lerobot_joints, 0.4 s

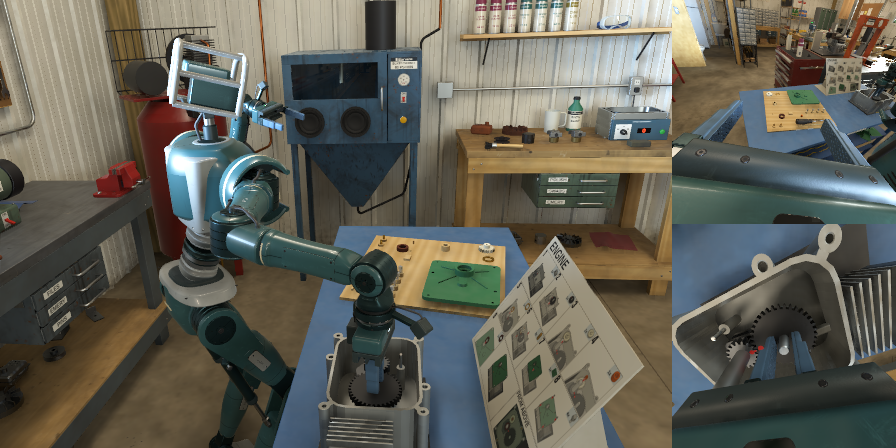R joints 84 130 -90 66 -85 88 -10, -19 -757 104, 0 0 -100, -80 -59 0, 22. L joints 48 40 6 132 -81 82 -2, 366 146 391, 41 -88 -24, -91 -39 -12, 110. Torso joints 389. Base. Camera -467 -1309 682, 53 77 -37, 82 -58 -4
{"right_j1.pos": 84.0, "right_j2.pos": 130.1, "right_j3.pos": -89.8, "right_j4.pos": 66.3, "right_j5.pos": -84.6, "right_j6.pos": 87.5, "right_j7.pos": -10.4, "right_grip.pos": 20, "left_j1.pos": 48.0, "left_j2.pos": 39.6, "left_j3.pos": 5.9, "left_j4.pos": 131.5, "left_j5.pos": -80.7, "left_j6.pos": 82.5, "left_j7.pos": -2.4, "left_grip.pos": 100, "t1.pos": 389.0, "forward.pos": 0.0, "left.pos": 0.0, "turn_left.pos": 0.0}

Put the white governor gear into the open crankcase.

{"right_j1.pos": 80.7, "right_j2.pos": 130.7, "right_j3.pos": -84.9, "right_j4.pos": 67.1, "right_j5.pos": -83.8, "right_j6.pos": 90.1, "right_j7.pos": -9.8, "right_grip.pos": 24, "left_j1.pos": 47.9, "left_j2.pos": 39.6, "left_j3.pos": 5.9, "left_j4.pos": 131.5, "left_j5.pos": -80.7, "left_j6.pos": 82.5, "left_j7.pos": -2.4, "left_grip.pos": 100, "t1.pos": 389.0, "forward.pos": -0.2, "left.pos": 0.0, "turn_left.pos": 0.0}
